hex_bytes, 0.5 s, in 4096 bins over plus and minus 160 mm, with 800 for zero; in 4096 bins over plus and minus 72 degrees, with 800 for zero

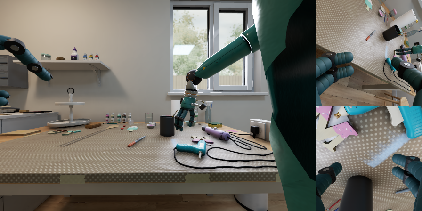R 132 108 525, -13 97 18, -73 4 -69, 81, tips 0 -53 145, 12 44 145, -12 45 146. L -257 -29 199, 27 48 83, 73 -67 15, 58, tips 0 44 144, 12 -31 132, -12 -31 132. Camera 193, 0 1 100, 100 0 0

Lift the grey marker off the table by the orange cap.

656B0183F86A74643BA918008C576480072677580071075B85273FA858CC7CF56DBEB80074076F80083A7FC80083A7FC
